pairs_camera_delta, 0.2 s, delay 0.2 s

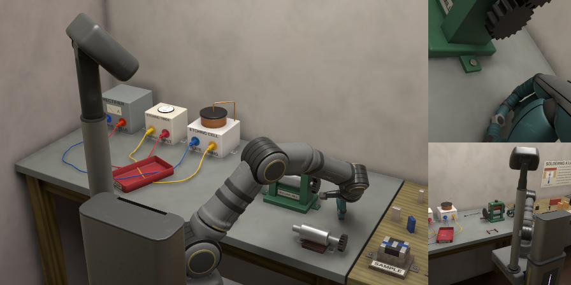R 362 212 1703, 1 89 45, 10 -45 89, 3, tips 15 28 90, 15 48 91, 6 38 53. Base. Camera 961, -1 -89 -45

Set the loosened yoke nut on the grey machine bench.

position x=+0 y=+4 z=+2 rotation rx=-0.1 ry=+0.0 rz=-0.1 grip=-3 thumb thumb_x=+0 thumb_y=+2 thumb_z=+0 index index_x=+0 index_y=-2 index_z=-1 middle middle_x=+0 middle_y=+0 middle_z=+0 | base forward=+0 left=+0 turn_left=+0.0
